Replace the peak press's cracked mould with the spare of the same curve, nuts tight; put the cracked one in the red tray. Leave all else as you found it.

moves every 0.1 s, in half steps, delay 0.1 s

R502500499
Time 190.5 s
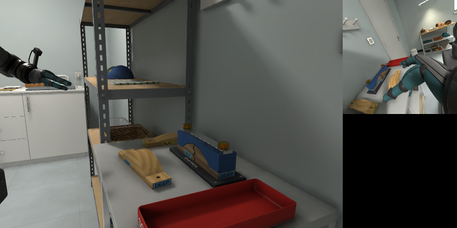C512 R415515426589537527530498405081t513490603i518589604m503590605e369471365

R503498498
R507498501504498500500
R513498502510496501500
R521496504517492502500
R528496509523488503500
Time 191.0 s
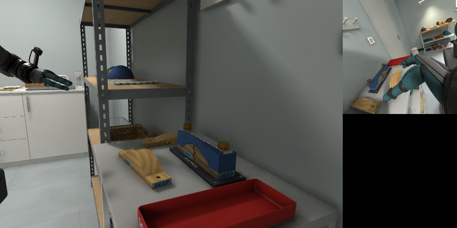C512 R416514426588536529531501405081t513490603i518589604m503590605e369471365

R535494513531482506500
R538494515539478508500
R539492517547476510500
R538490518554474513500
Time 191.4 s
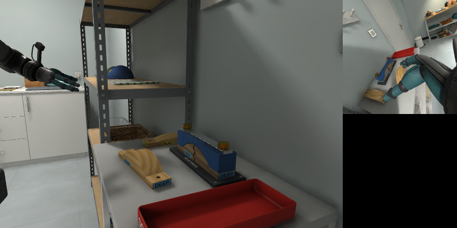C512 R421514429583532545540520411081t513490603i518589604m503590605e371467360

R536490519558470518500
R530490517563466522500
R521490516567464529500
R510490513568462535500
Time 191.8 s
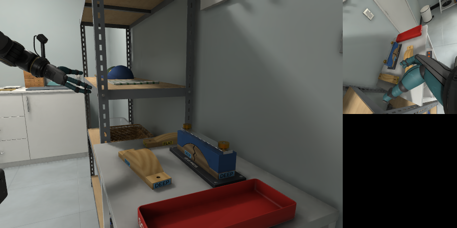C512 R426512434571520568551552431081t513490603i518589604m503590605e375461350

R502488508564458540500
R499486503558456541500
R503482498548450537500
R516478491537446529500
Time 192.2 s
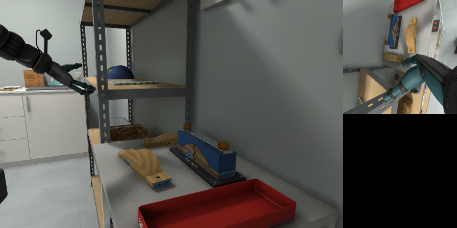C512 R426509436546503589547584473081t513490603i518589604m503590605e379456332

R536470482525442516500
R560462468514438497500e497498446
R589456445503436473500e493500463
R611456416491438452500e490500478
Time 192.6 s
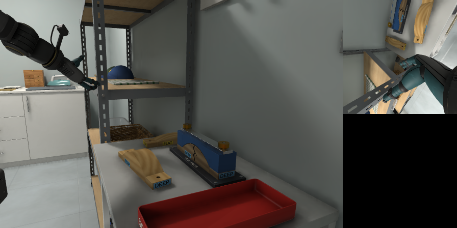C512 R432504434518494598548588497081t513490603i518589604m503590605e380455323

R620460391481444437500e493500488
R620468375473454428500e494500497
R614478364465464426500e495500503
R605486360461472428500e497500506
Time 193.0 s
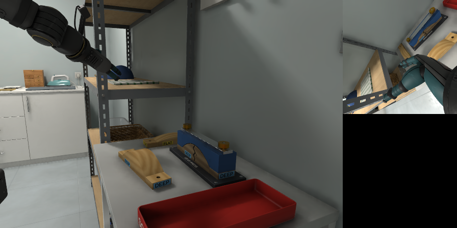C512 R453498413484509598579562507081t513490603i518589604m503590605e378455320

R596494356457478432500e497500506
R585500353456482438500e499500507
R574506350452484444500e499500507
R561510348451484450500e501500506
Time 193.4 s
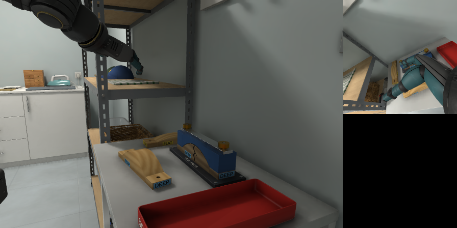C512 R466498392481536591594533506081t513490603i518589604m503590605e378455321

R549512351452484456500e503500505
R536512353454484464500e502500503
R527512361455486470500e504500502
R517512368458486475500e504500502
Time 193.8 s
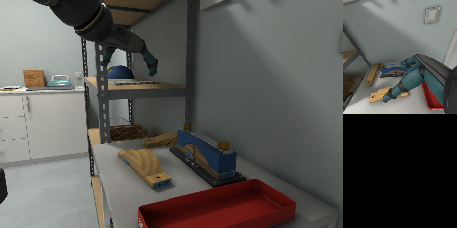C512 R474501366486564576599511510081t513490603i518589604m503590605e378455322

R510510379461488481500e504500502
R504510394466488485500e504500502
R499508409471490489500
R496508424477492492500
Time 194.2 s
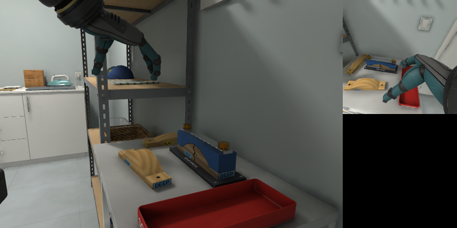C512 R476503344490581557599501516081t513490603i518589604m503590605e379455323

R496504440483494494500
R498504455486496496500
R499502473
hold
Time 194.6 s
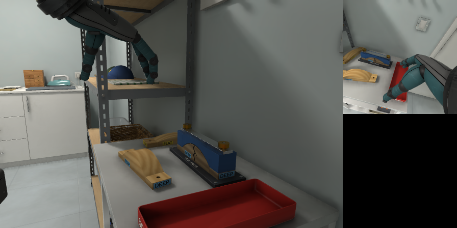C512 R475504336491586550598500519081t513490603i518589604m503590605e379455322

R502500495
hold
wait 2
B501501501
B507506506
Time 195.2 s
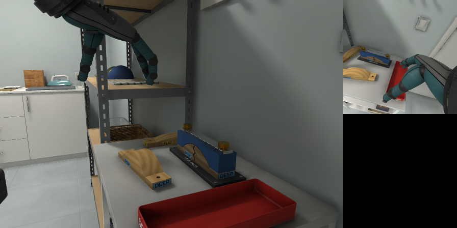C512 R475504334490587549598500519081t513490603i518589604m503590605e379455322

B518515514
B529525523
B537533531
B543537536
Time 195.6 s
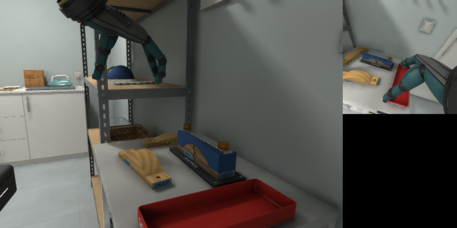C512 R480504345489586549597500523081t513490603i518589604m503590605e384455330

B544539537
B542537535
B537533531
B529525524
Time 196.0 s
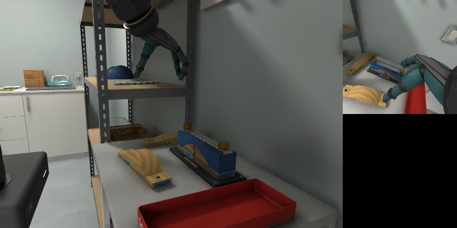C512 R491504378483587547594500533081t513490603i518589604m503590605e397455351

B518515515
hold
hold
hold
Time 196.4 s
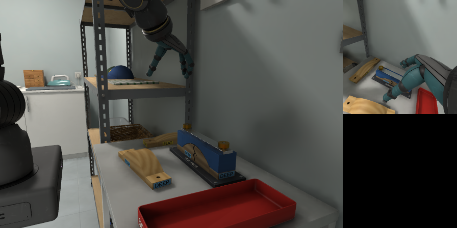C512 R495504393481587546593500538081t513490603i518589604m503590605e403455362

hold
hold
hold
hold
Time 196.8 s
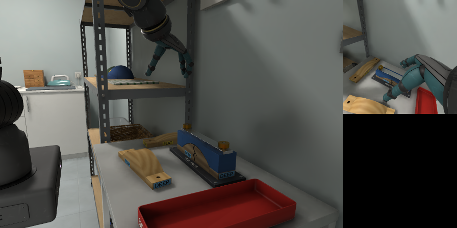C512 R494504392481587546593500537081t513490603i518589604m503590605e402455362

R502502499
R502510499e500510500
R502526499e500526500
R500542500e500542500
R500558500e500550500
R500564500e502552499
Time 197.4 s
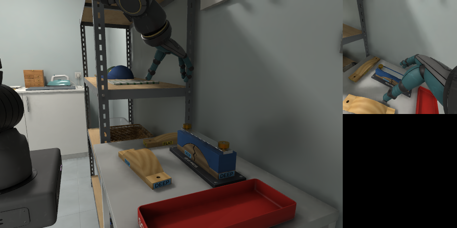C512 R494508392481587546593500537081t513490603i518589604m503590605e403459362

R502560499e502552499
R503554501e500552500
R503550501e500552500
R501550502e500552500
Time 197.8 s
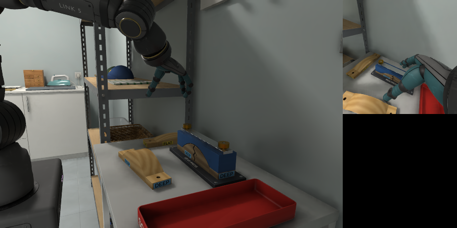C512 R494519392481587546593500537081t513490603i518589604m503590605e403470362

R502550499e500552500
R502550499e500552500
R502548499e500552500
R500540500e498552501
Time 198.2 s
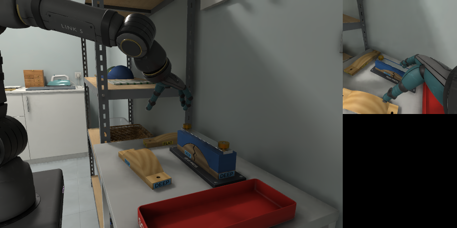C512 R495528392481587546593500537081t513490603i518589604m503590605e403478362

R500526500e498540501
hold
hold
hold
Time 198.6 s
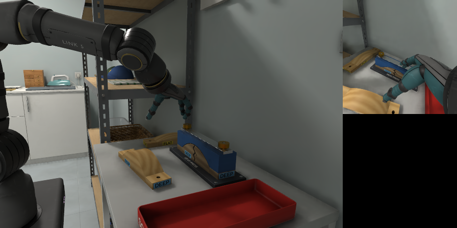C512 R494532392481587546593500537081t513490603i518589604m503590605e402484362

R518502499495500498500t500501500i500499500m500499500
R537506497488500495500t500506501i500494501m500493500
R568510494475500489500t500511501i500489501m500488500
R595514492464498486500t500515501i500486501m500488500
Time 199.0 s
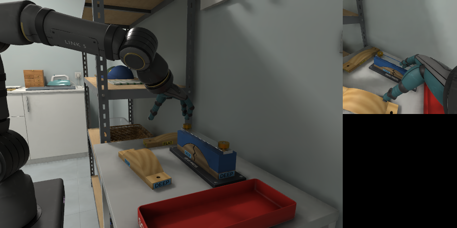C512 R497532392482588544593500537081t513492604i518587605m503588605e404483362

R616516489455498482500t500513500i500488500m500488500
R628518490452498481500t500505500i500498500m500498500
R625520489453500478500t501521498i500487499m500492499
R616520489457500481500t500503500i500497500m500496500
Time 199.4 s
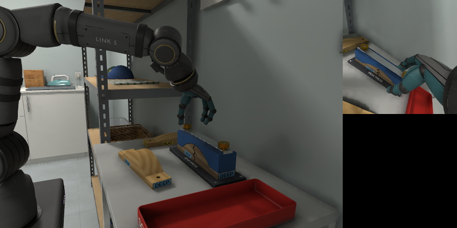C512 R514535390490597523592501539055t513506605i518573606m503574605e418486363

R587522492468500484500t501515498i500491499m500494499
R559522494478500490500t500493500i500503500m500499500
R530522497
R513522499
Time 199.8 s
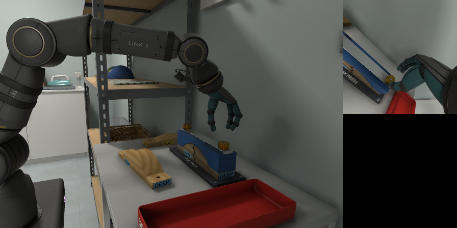C512 R531539388498600502592501539037t513517604i518566605m504569605e430490366

R504518500
R500514500
hold
hold
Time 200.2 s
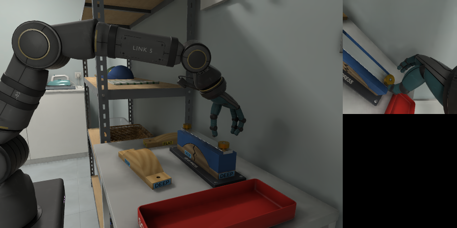C512 R532542388500600500592500539048t513509604i518569605m503569605e432491366

hold
R500508488
R500518479
R497528467
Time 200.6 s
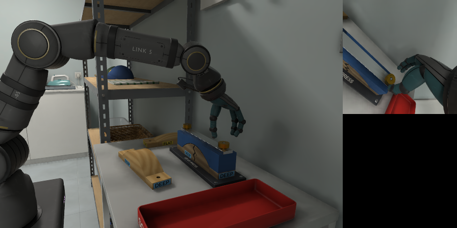C512 R532543387500600500592500539048t513509604i518569605m503569605e432491366

R496534465
R497530467
R497524479
R490514499
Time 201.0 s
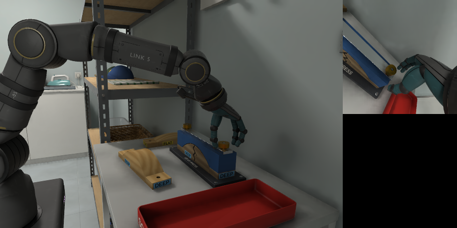C512 R532548381500600500592500539048t513509604i518569605m503569605e431491365

R481506520
R471500537
R466500545
R460500548
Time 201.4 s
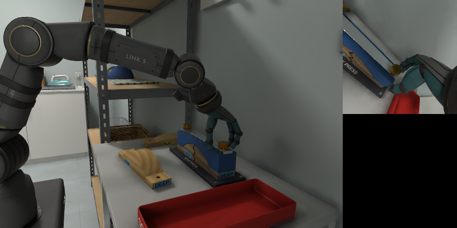C512 R529550384500600500592500538050t513509604i517574605m503569605e429490365

R462500547498500501500i501494500
R482500545i501494500m501493500
R511500535i500498500m501489500
R542500501m501492500
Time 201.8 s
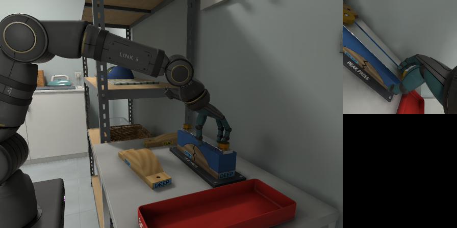C512 R525549393500600499592500538048t513509604i518569605m503570605e426488367

R554500465i500501500m500498500
R543500430i500501500m500501500
R520498422
R496498452
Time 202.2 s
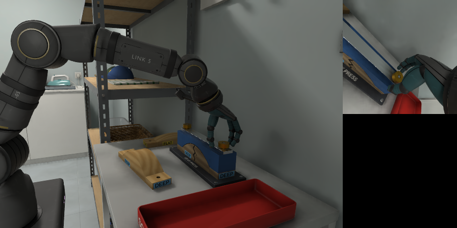C512 R531550386500600499592501538048t513509604i518569605m504568605e431491366

R480498493m500501500
R471500526
R466500542
R461500545
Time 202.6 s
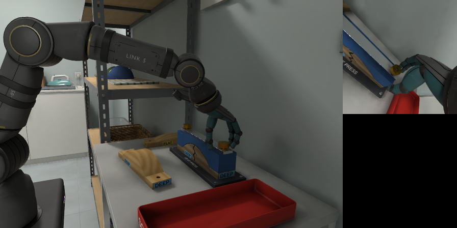C512 R528549385500600499593500538051t513509604i517575605m503570605e428489365

R460500548i501494500
R482500545i500494500m501493499
R511500535i500498500m501489499
R541500500m500492499
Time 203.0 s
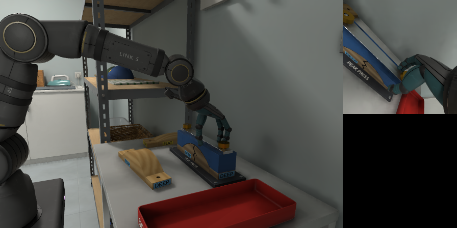C512 R524549392500600499592500538049t513509604i518569605m503572605e425488366

R552500466i500501500m500499500
R543500457
R523498471
hold
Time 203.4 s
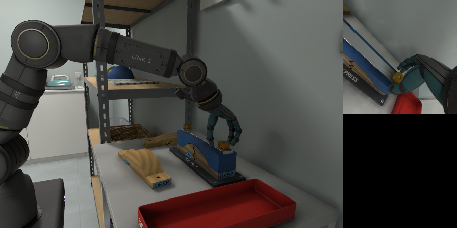C512 R531550388500600499592501538048t513509604i518569605m503569605e431491366

hold
R500500500
hold
R499500487
R500500459
R492498454
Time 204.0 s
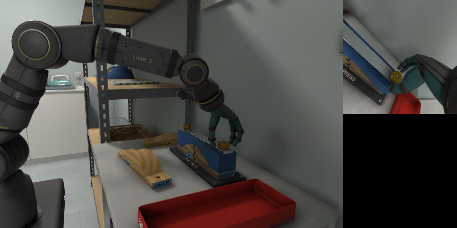C512 R532549387500600499592500538048t513509604i518569605m503569605e432491366

R481498479
R469498518
R466500549
R462500558
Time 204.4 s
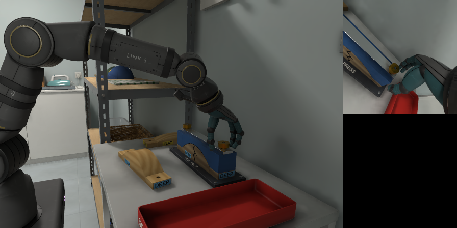C512 R529549383500600499592500538049t513509604i517572605m503569605e429490365

R459500553i501493500
R455500530
R458500499i500499500m501491500
R471498468
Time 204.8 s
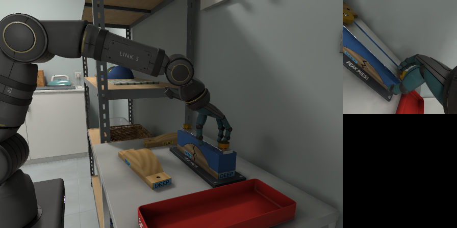C512 R523549391500600499592500538050t513509604i518569605m503573605e424488366

R490498446m500499500
R512498431
R533502428
R547504446m498504501
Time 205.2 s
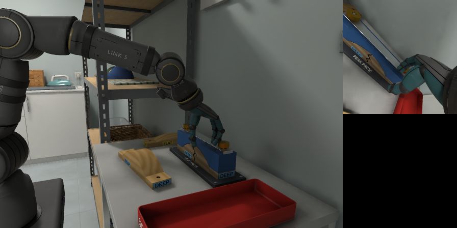C512 R520548383500600499592500539046t513509604i518569605m505566605e421487364

R550502474
R541502504500500500500i500504500
R527500531i500504500
R506500552
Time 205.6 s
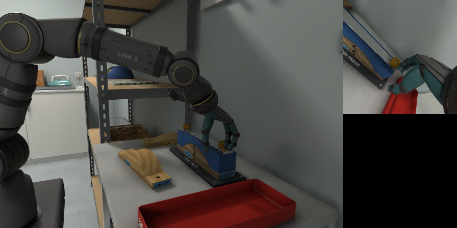C512 R527549379500600500592500538048t513509604i518568605m503569605e427489363

R487500567
R470500570
R459500558i502495501
R454500533i501495501m502494499
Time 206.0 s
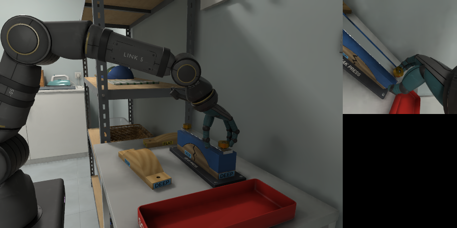C512 R527549387500600499593500538053t513509604i517574605m502575606e427489366

R459498500m502491499
R471498468i500499500m501493499
R487498445m500499500
R510500432
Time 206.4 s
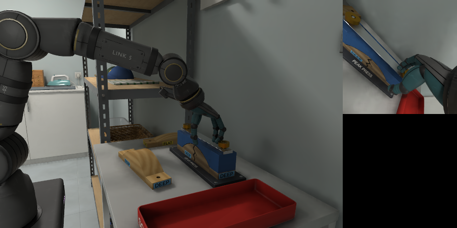C512 R520549390500600500592500539048t513509604i518569606m504569605e421487366

R531502429
R547504446m498504501
R551502473m499503501
R541502504i500504500
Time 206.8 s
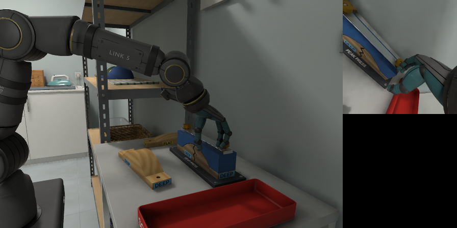C512 R523549379500600500592500539046t513509604i518566605m504569605e423487364

R527500531i500503500
R505500553
R487498567
R470500572i502501500
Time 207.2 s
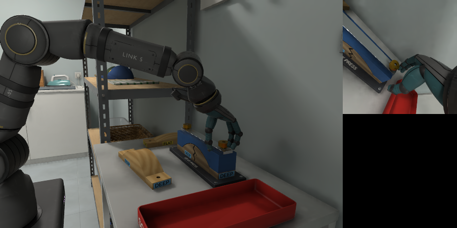C512 R528549381500600499593500538048t513509604i515570605m503570606e428489365

R457498559i503494500
R454498533i502495500m501494499
R459498500i501498500m501491499
R471498468i500499500
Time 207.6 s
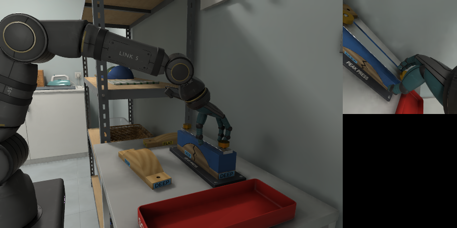C512 R523549391500600499592500538051t513509604i518570605m503573606e424488367

R489500444m500499500
R510500432
R533502428m499502500
R547504446
